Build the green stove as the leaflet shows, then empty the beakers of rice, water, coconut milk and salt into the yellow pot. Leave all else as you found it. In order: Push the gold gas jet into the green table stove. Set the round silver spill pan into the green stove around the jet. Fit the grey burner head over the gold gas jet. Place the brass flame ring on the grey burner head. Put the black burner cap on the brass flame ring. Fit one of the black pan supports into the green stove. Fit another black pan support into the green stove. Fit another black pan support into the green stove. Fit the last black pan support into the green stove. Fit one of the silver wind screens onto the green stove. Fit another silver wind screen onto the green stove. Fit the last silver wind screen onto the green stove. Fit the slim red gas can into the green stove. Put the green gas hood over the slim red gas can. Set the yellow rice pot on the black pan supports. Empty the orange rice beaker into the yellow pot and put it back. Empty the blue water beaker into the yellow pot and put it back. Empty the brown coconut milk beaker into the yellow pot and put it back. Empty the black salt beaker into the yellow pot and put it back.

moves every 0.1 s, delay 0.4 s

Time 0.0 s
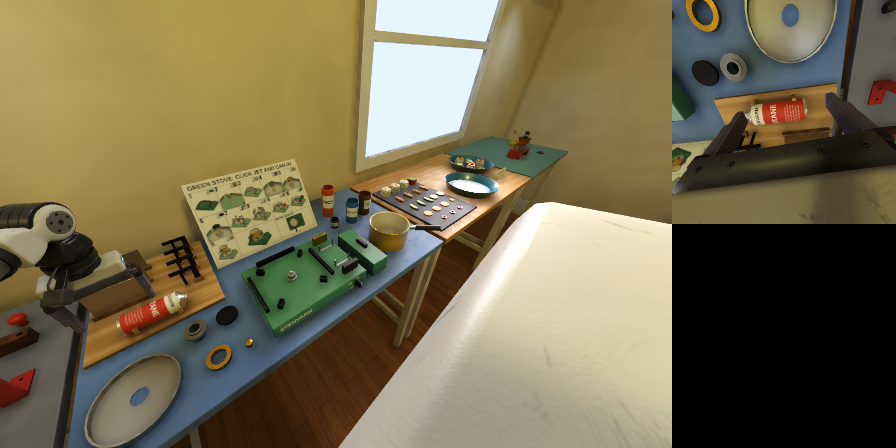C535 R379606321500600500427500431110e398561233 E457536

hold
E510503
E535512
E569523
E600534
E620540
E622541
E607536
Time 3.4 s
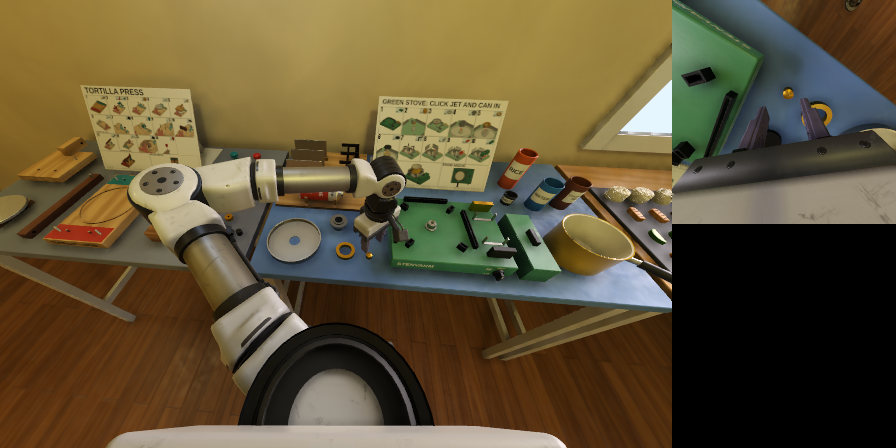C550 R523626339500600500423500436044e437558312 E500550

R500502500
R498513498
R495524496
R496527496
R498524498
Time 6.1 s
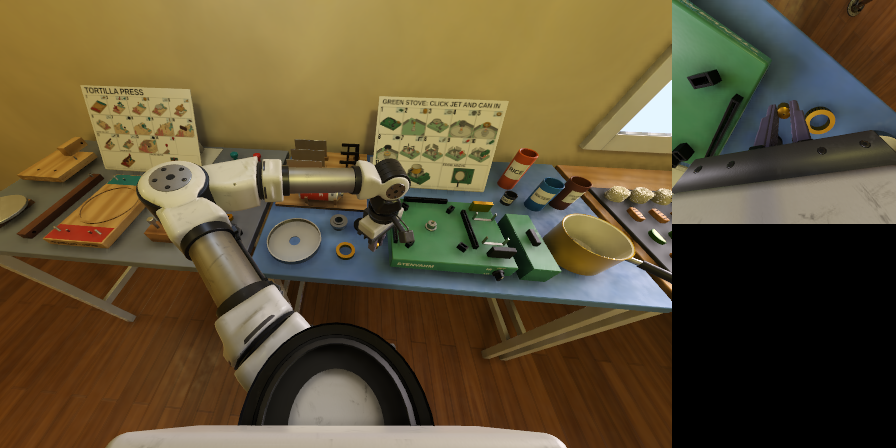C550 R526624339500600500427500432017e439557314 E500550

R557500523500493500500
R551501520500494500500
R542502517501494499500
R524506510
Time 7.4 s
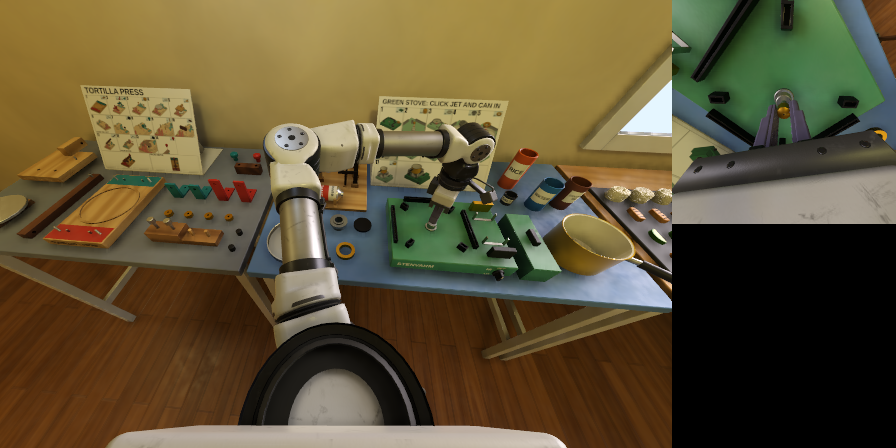C550 R568616355500600500443500418017e480553334 E500550

R500502500
hold
hold
R500500499
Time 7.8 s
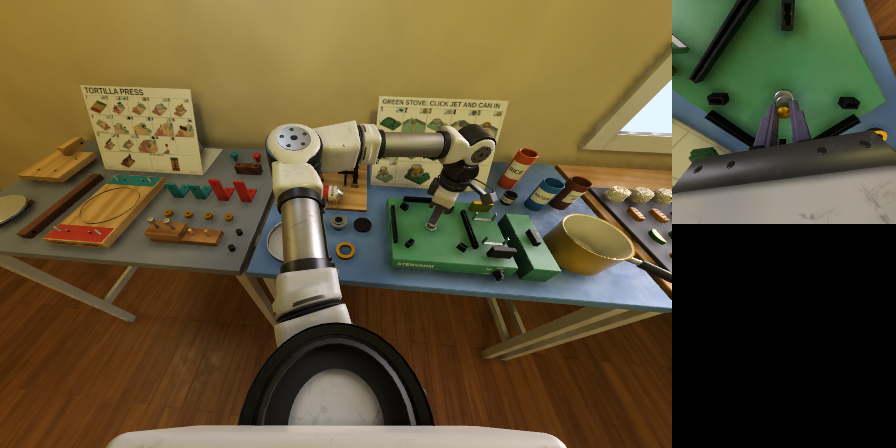C550 R568617355499600500443500418017e481553334 E500550

R501501499499501499500
R501502499
R500503500500500500500
R500503500
hold
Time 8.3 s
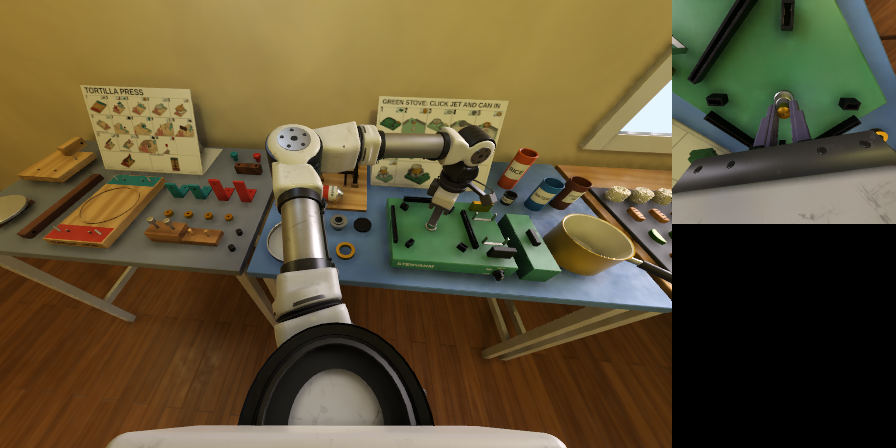C550 R568618355500600500443500418017e481554334 E500550

hold
hold
R500503499
R500507499
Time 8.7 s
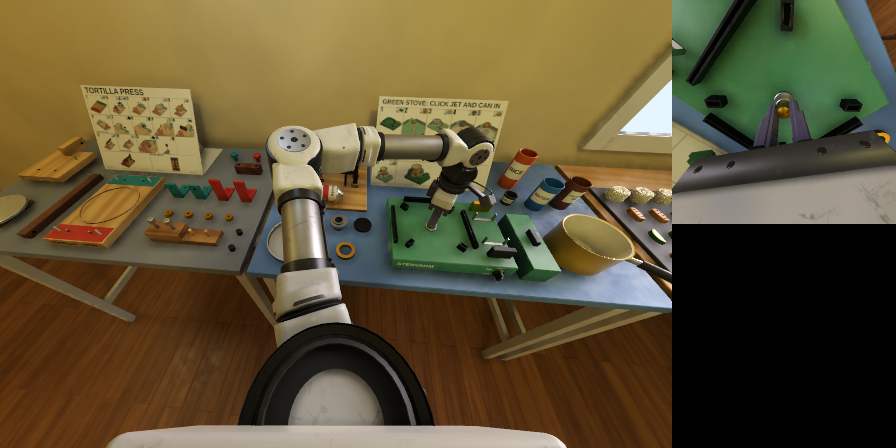C550 R568619355500600500442500418017e481554334 E500550

R500509499
R501510499
R501512499
R500514499
R501514499
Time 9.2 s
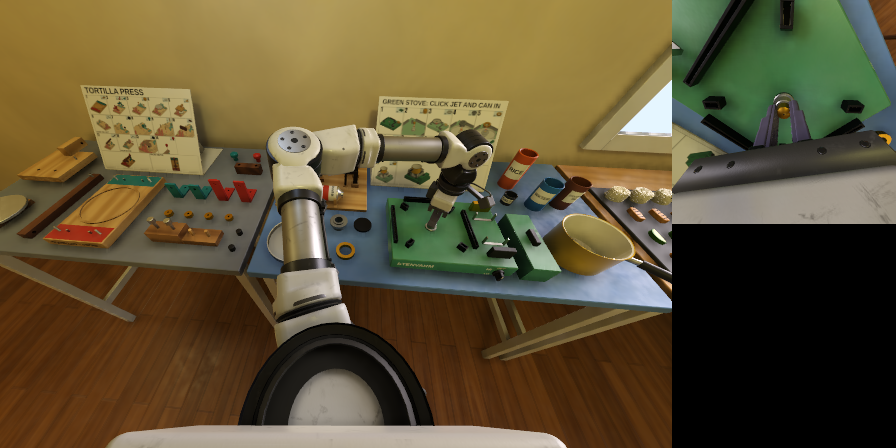C550 R568620355500600500442500418017e481555334 E500550

hold
hold
R501506499
R501499499
R501498499
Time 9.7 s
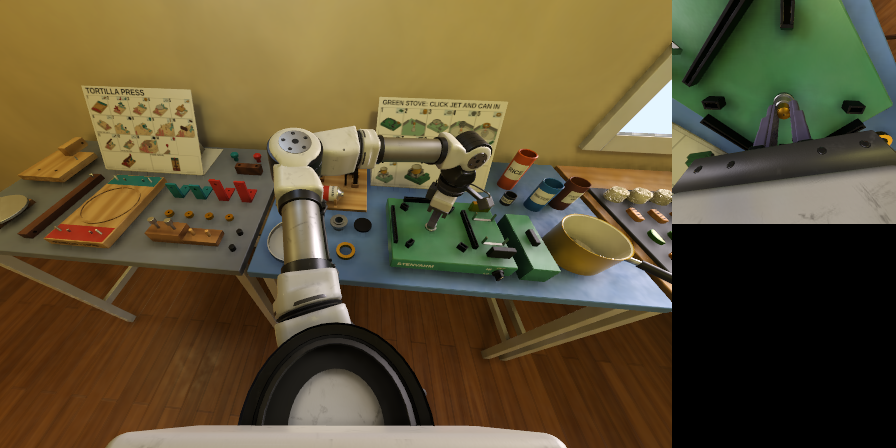C550 R568620356500600501442500418017e481555335 E500550

hold
hold
R501498499499500500515
hold
hold
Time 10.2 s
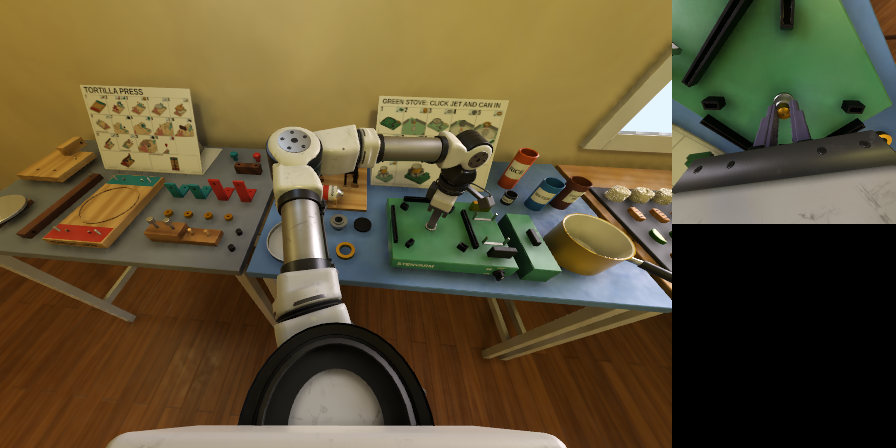C550 R568620355500600500442500418017e480555334 E500550

hold
hold
hold
hold
hold
